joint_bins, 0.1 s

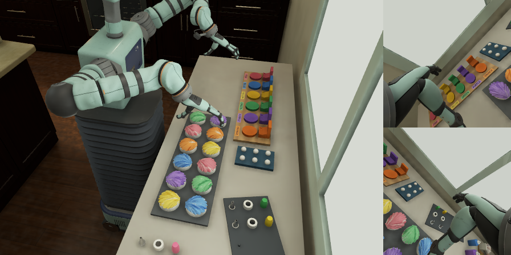R joints 120 104 -102 122 108 -74 65, 445 -348 1183, -1 0 -100, 100 0 -1, 81, tips 13 -31 89, 18 110 90, 3 111 91. L joints 108 66 -79 124 105 -96 113, 450 118 1169, -1 0 -100, -100 0 1, 81, tips 13 31 89, 18 -110 90, 3 -111 91. Torso joints 301. Base. Camera 577 -1076 1811, -16 73 -66, 98 21 -1

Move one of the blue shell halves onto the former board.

128 128 128 128 128 128 128 255 128 128 128 128 128 128 128 128 128 128 128 128 128 128 128 128 255 128 128 128 128 128 128 128 128 128 128 132 126 128
